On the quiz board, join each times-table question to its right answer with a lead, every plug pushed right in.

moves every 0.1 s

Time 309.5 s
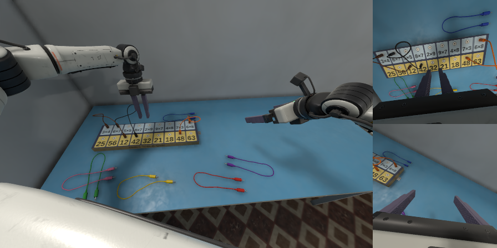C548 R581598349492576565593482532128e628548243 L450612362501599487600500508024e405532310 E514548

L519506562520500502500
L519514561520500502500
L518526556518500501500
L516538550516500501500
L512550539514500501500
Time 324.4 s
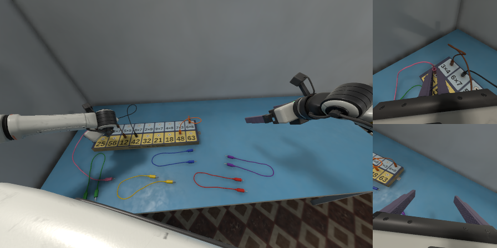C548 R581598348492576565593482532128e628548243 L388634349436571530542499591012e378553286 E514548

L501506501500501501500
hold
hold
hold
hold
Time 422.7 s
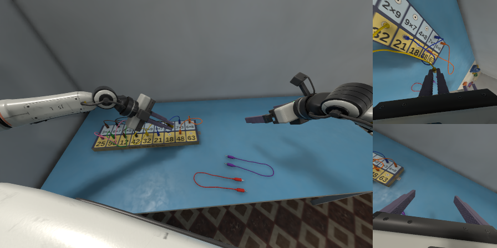C548 R581598349492576565593482532128e629548243 L483609345565573521552437558012e378550287 E514548

L491472534535526521500
L491479534533526523500
L490486535532527525500
L490498535530528527500e516493518
L491510534527527528500
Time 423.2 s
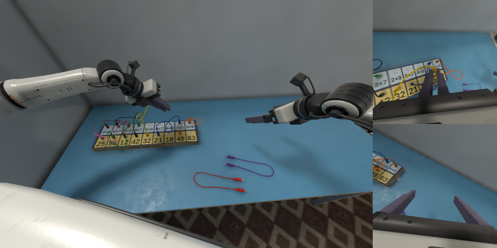C548 R581598349492576565593482532128e629549243 L478602364544581539590459482012e385547295 E514548

L492528531523525526500
L492546526519522524500
L494558519513516518500
L497561511508510511500
L499552504504505505500
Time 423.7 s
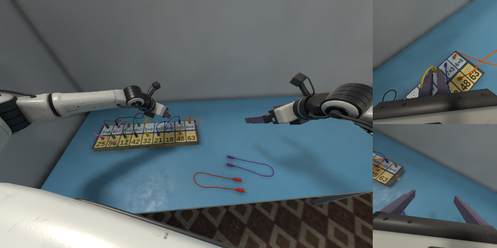C548 R581598349492576565593482532128e628548243 L475629375530582549585500448012e393554302 E514548

L499538500
L500522499
L500509499
L500502499500500500500
hold
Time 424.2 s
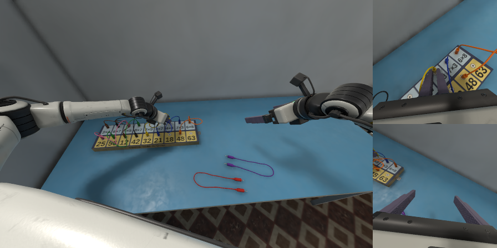C548 R581598349492576565593482532128e629548243 L475637375530582549585500447012e395558302 E514548

hold
hold
L500502500
L499505500500499499500
L499506500
L500504500
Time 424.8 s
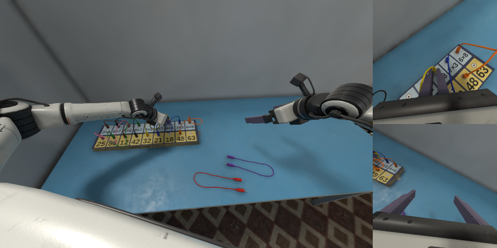C548 R581598349492576565593482532128e629548243 L474638375530581549586500448012e395559302 E514548

L500505499
L500507499
L499506499
L499504499499500501500
L499504499
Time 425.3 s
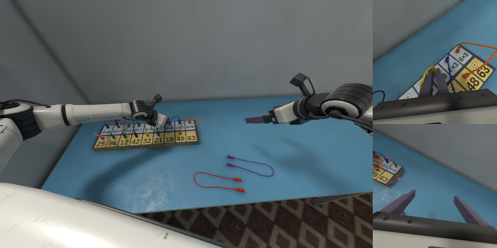C548 R581598349492576565593482532128e628548243 L474640375530581550585500448012e395560302 E514548

hold
hold
L498509498
L497513496498500501500
L497514495
L496515494496499502500
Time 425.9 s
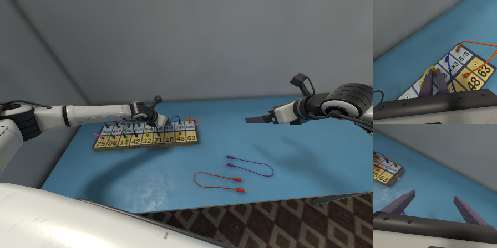C548 R581598349492576565593482532128e628549243 L474641376531580551585500448012e395561302 E514548

L495516493
L495517493
L495515493
L495514493496500503500
hold
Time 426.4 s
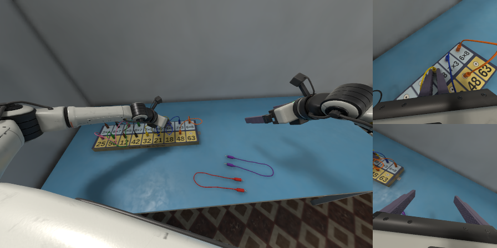C548 R581598349492576565593482532128e628549243 L474642375530581550586500448012e396561302 E514548

hold
L497507496498500501500e501497502
L499501499500500500518
L500500500
hold
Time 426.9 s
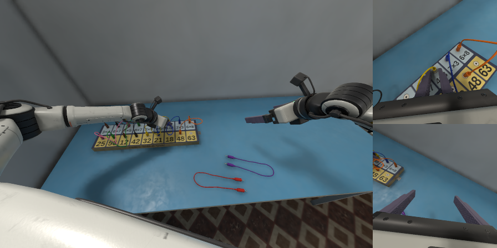C548 R581598349492576565593482532128e629548243 L474642375531580551586500448030e395560302 E514548

hold
L500497499
L497486495
L495472490
L493457482500501500500
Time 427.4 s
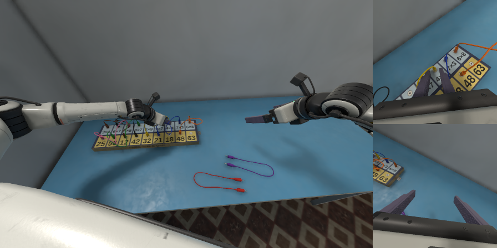C548 R581598349492576565593482532128e629548243 L473633372531581551585500448030e393557300 E514548

L494446476499502500500
L497443471499503500500
L502444467499505500500
L508448463498508501500
L515453459498511501500
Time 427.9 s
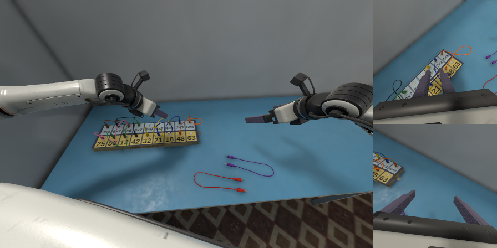C548 R581598349492576565593482532128e629548243 L474603354535581546580500440030e382546293 E514548

L525462455498513500500
L534472452498515500500
L541484452498518500500e513492515
L546494453498519499500e518495520
L549504456499519498500e526501523
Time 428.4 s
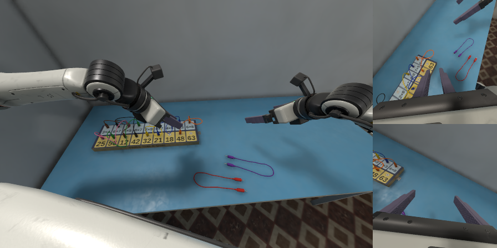C548 R581598349492576565593482532128e629548243 L495592328548582532558498418030e387541297 E514548

L550512459499519498500e529507525
L551519461499519498500e534512526
L551524463500518497500e536517524
L550528466501517496500e538522520
L549530468501517496500e538524517
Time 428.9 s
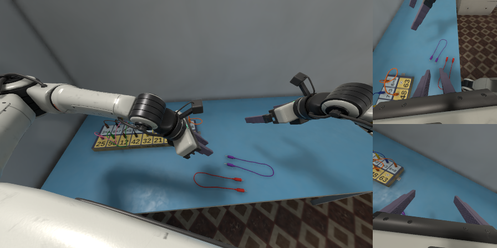C548 R581598349492576565593482532128e629548243 L522605308559580513526496404030e406548311 E514548

L548533470501516495500e539528512
L547536472501516495500e539529508
L546539474501515495500
L545542476502514495500
L542545478502513495500
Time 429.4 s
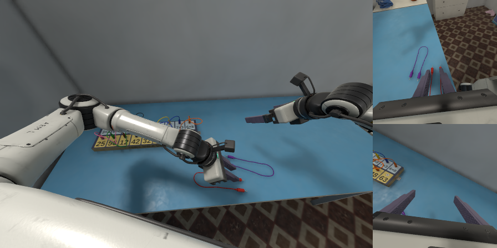C548 R581598349492576565593482532128e628548243 L548626293567574496497498400030e429564315 E514548

L538546480502512495500e538519497
L528540486502508496500e533505500
L516531493501505497500e522502499
L507518498e511501499
L501508501e505497501
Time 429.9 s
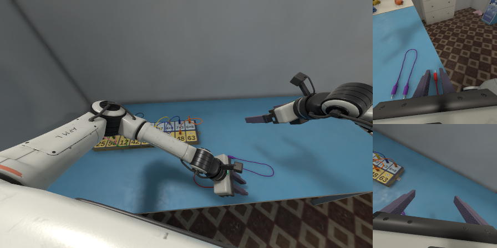C548 R581598349492576565593482532128e629548243 L559642287570571489486499401030e444569314 E514548

hold
hold
hold
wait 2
L501510500501501500500
L502518499
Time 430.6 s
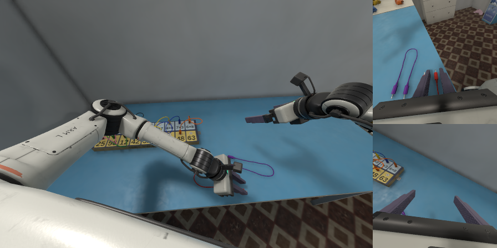C548 R581597349492576565593482532128e629548243 L559644287570571490485500401030e445568314 E514548

L501517499
L500512500
L500506500
L500502500
hold
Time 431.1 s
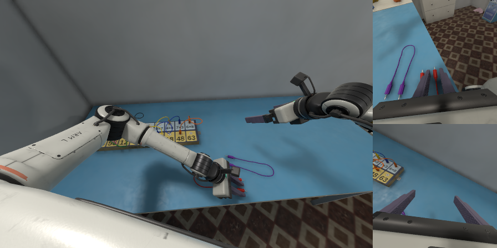C548 R581597349492576565593482532128e629548243 L559650287570571490485500401030e446572313 E514548

L500500500500500500470
hold
hold
hold
hold
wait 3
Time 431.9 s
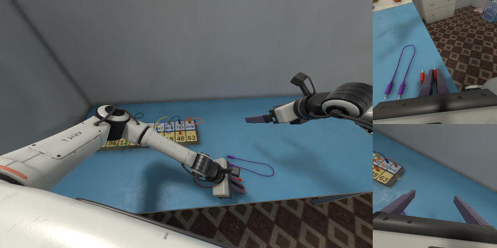C548 R581597349492576565593482532128e629548243 L559650287570571490485500401012e446572313 E514548

L497487502497497500500
L492474505494491501500
L483468511487480503500
L474467516480470504500
L469471519476465503500
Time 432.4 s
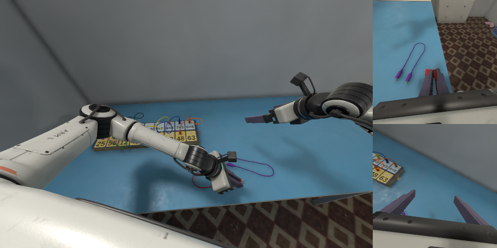C548 R581597349492576565593482532128e628548243 L552636292569572496514481403012e434571313 E514548

L469477520475462502500
L469482520475461501500
L468485520476461500500
L468487520476461498500
L468489521476461497500
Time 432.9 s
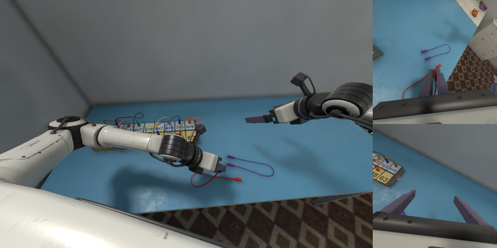C548 R581597349492576565593482532128e629548243 L534626303566574512570445454012e416577305 E514548

L468491521477461496500
L468492520478461495500
L468494520478461493500
L468495520479461491500
L469496520479461490500e477502482
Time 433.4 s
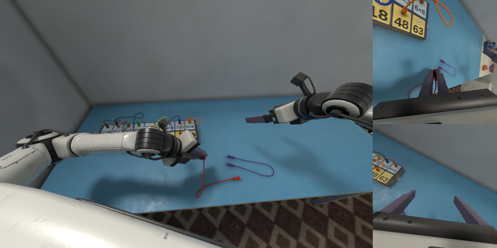C548 R581597349492576565593482532128e629548243 L516622314560575526566434537012e401581295 E514548

L468497520480460489500
L468498520480460488500
L468500520481461487500
L468502521482461485500
L468504521482461484500
